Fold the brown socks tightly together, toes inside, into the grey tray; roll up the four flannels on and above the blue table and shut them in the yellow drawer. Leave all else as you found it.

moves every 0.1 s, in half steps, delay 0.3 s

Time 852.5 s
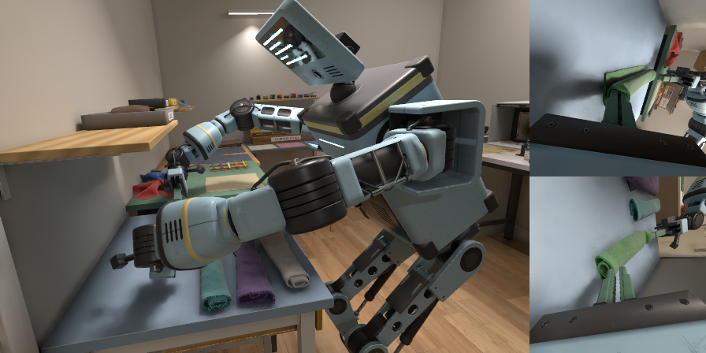C515 R424587480516561422508421440009e476518556 L436596424484555582497417555004e513538358

R507502469501496504503
R507502469503498505503
R505502468503498505497
R506510473
R505520478
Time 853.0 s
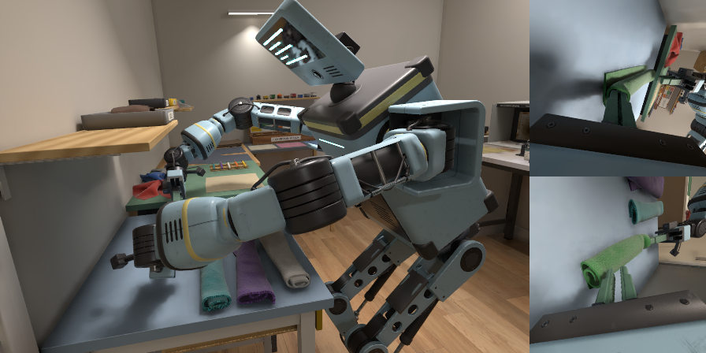C515 R426587472516563424514422438012e475516552 L435596424484555582497417555004e513538358

R503528486
R499530494
R500526498
R500520500
hold
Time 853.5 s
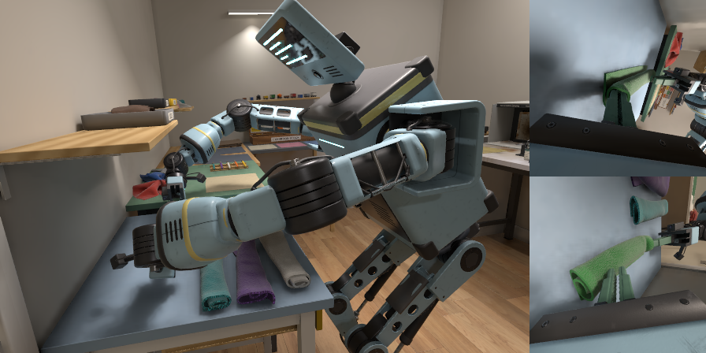C515 R427593466515564425516423438007e473519547 L435596424484555582497417555004e513538358

hold
hold
R500502500
hold
hold
R502502500
R502504500
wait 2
